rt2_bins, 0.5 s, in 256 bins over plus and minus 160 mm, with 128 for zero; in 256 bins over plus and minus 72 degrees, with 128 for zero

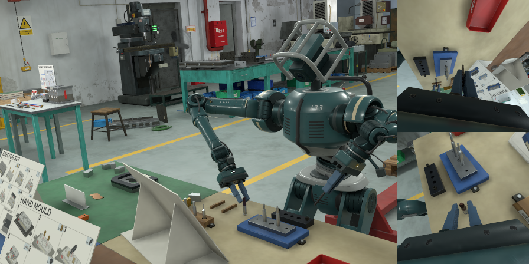R 366 -111 64, 19 70 -69, 96 -26 0, 22. L 423 286 209, 39 -47 -79, 91 5 42, 5. Base. Camera 1513 945 703, -65 -72 -23, -73 68 -9

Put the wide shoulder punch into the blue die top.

0 129 123 151 128 128 126 205 128 128 128 128 128 128 255 128 128 128
